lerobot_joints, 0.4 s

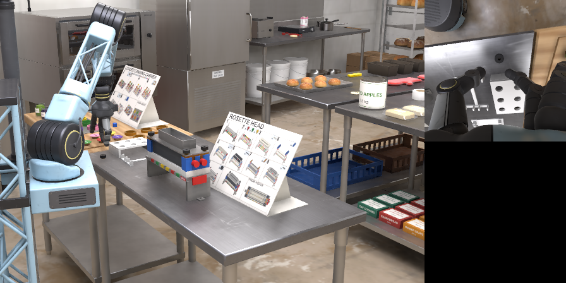R joints -51 43 31 93 -27 52 -4, 281 680 91, 0 -1 -100, -11 99 -1, 41, tips 0 -33 176, 30 123 159, 0 31 178, -30 119 162. Torso joints 531. Base. Camera 20 -1886 841, 27 92 -29, 96 -28 0
{"j1.pos": -51.0, "j2.pos": 43.3, "j3.pos": 30.6, "j4.pos": 93.3, "j5.pos": -26.6, "j6.pos": 51.6, "j7.pos": -4.3, "grip.pos": 27, "thumb_x.pos": 0.0, "thumb_y.pos": -33.2, "thumb_z.pos": 175.6, "index_x.pos": 30.3, "index_y.pos": 122.7, "index_z.pos": 158.8, "middle_x.pos": 0.0, "middle_y.pos": 31.2, "middle_z.pos": 177.9, "ring_x.pos": -30.3, "ring_y.pos": 118.7, "ring_z.pos": 162.2, "t1.pos": 531.0, "forward.pos": 0.0, "left.pos": 0.0, "turn_left.pos": 0.0}

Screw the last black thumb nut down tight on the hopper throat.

{"j1.pos": -52.1, "j2.pos": 45.7, "j3.pos": 30.2, "j4.pos": 92.7, "j5.pos": -28.4, "j6.pos": 49.3, "j7.pos": -5.6, "grip.pos": 27, "thumb_x.pos": 0.0, "thumb_y.pos": -33.6, "thumb_z.pos": 175.7, "index_x.pos": 30.3, "index_y.pos": 124.5, "index_z.pos": 156.9, "middle_x.pos": 0.0, "middle_y.pos": 31.0, "middle_z.pos": 178.1, "ring_x.pos": -30.3, "ring_y.pos": 124.3, "ring_z.pos": 156.6, "t1.pos": 531.1, "forward.pos": 0.0, "left.pos": 0.0, "turn_left.pos": 0.0}
